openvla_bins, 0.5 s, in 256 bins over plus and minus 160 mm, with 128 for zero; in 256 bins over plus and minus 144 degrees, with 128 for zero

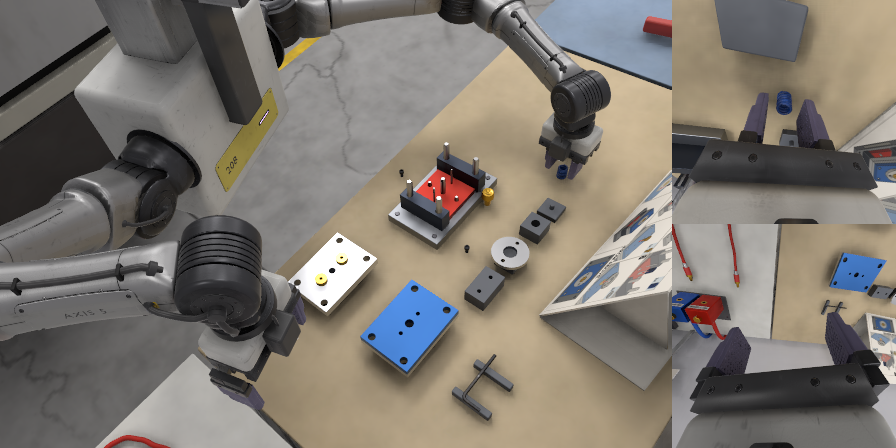R -75 142 659, 15 59 80, 40 -77 49, 94. L 445 -117 1170, 14 59 80, 73 48 -48, 38. Base. Camera 967, -15 -59 -80

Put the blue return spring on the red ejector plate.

128 128 128 128 128 128 255 130 135 137 128 128 128 102 128 128 128
